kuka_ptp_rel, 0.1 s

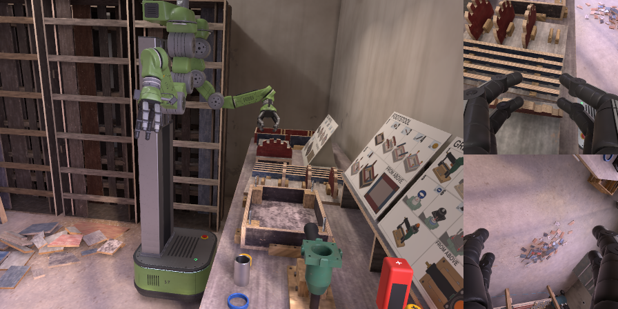R joints 87 4 48 80 51 -135 22, 105 -723 337, 2 -42 -91, 51 -78 37, 126, tips 18 -74 147, 18 74 147, -18 74 147, -18 -74 147. L joints 6 -6 37 76 94 -126 58, 502 51 230, 8 -74 -67, -99 -11 0, 45, tips 18 31 146, 18 -31 146, -18 -31 146, -18 31 146. Torso joints 829. Base. Camera 502 -1734 571, -11 96 -27, 99 12 4

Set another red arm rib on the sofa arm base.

R: PTP_REL {A1 -0.13, A2 0.19, A3 -0.18, A4 -0.14, A5 -0.21, A6 0.16, A7 -0.04}
L: PTP_REL {A1 -0.14, A2 0.23, A3 -0.11, A4 -0.18, A5 -0.18, A6 0.17, A7 -0.05}
L: GRIP(45.6)
SET_base({forward 2.4, left -2.6, turn_left -0.13})
